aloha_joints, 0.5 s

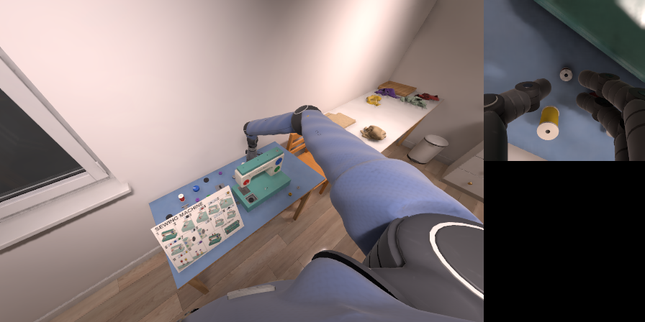R joints 78 27 -121 50 -57 14 -16, 917 -401 814, -4 -1 -100, -72 70 2, 31, tips 0 -28 177, 15 26 178, -15 26 178. Torso joints 927. Base. Head -20 45. Camera 136 -35 1745, 66 -24 -71, -34 -94 0
[1.362, 0.477, -2.113, 0.872, -0.987, 0.244, -0.283, 0.21, 0.000, -0.028, 0.177, 0.015, 0.026, 0.178, -0.015, 0.026, 0.178, 0.927, 0.000, 0.000, 0.000, -0.349, 0.784]

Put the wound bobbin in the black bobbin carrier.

[1.291, 0.429, -2.120, 0.756, -0.947, 0.271, -0.316, 0.21, 0.000, -0.028, 0.177, 0.015, 0.026, 0.178, -0.015, 0.025, 0.178, 0.927, 0.000, 0.000, 0.000, -0.349, 0.784]
